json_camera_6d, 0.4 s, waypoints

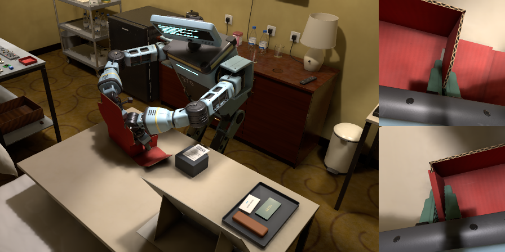R -337 -12 1926, 33 60 73, 63 44 -64, 11. L -213 112 1785, 26 63 73, 65 45 -62, 3. Base. Camera 1109, 3 -83 -56
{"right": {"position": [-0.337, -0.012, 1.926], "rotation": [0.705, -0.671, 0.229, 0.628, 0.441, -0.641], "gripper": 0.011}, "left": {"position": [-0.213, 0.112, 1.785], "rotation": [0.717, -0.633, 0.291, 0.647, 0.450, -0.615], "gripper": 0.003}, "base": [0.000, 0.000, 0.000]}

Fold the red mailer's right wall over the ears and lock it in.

{"right": {"position": [-0.339, -0.013, 1.928], "rotation": [0.707, -0.672, 0.218, 0.623, 0.448, -0.641], "gripper": 0.005}, "left": {"position": [-0.210, 0.121, 1.791], "rotation": [0.699, -0.660, 0.273, 0.654, 0.438, -0.616], "gripper": 0.006}, "base": [0.000, 0.000, 0.000]}
